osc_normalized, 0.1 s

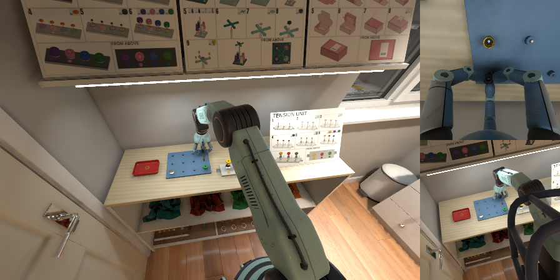R 625 -45 24, 1 0 -100, 73 69 1, 15, tips 0 -18 132, 12 7 132, -12 7 132. Base. Head -25 42. Camera 48 175 666, 67 -31 -67, -42 -91 0

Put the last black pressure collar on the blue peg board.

[0.001, -0.001, -0.011, 0.000, 0.000, 0.000, 0.99, 0.000, 0.006, -0.004, 0.000, 0.000, 0.000, 0.000, 0.000, 0.000, 0.000, 0.000, 0.000, 0.000, 0.000]
